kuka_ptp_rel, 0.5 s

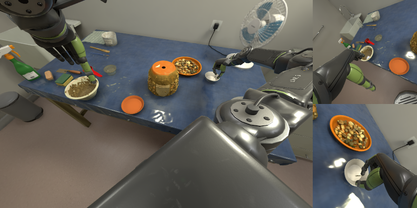R joints 72 98 -101 61 133 -35 -43, 312 -746 849, 0 -1 -100, 96 -26 0, 15, tips 21 10 124, 20 39 115, 5 41 64, -10 37 59, -22 38 54. L joints 119 12 -84 102 83 -96 89, 422 -43 1148, 0 0 -100, -100 0 0, 96, tips 15 12 123, 21 -106 124, 4 -106 125, -13 -107 122, -28 -104 102. Torso joints 397. Camera 78 -47 1354, 45 -34 -82, -60 -80 0

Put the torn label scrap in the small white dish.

R: PTP_REL {A1 -0.17, A2 -0.69, A3 -0.44, A4 -0.14, A5 0.31, A6 0.69, A7 0.14}
R: GRIP(13.4)
R: SET_index({index_x -0.6, index_y -4.2, index_z -7.1})
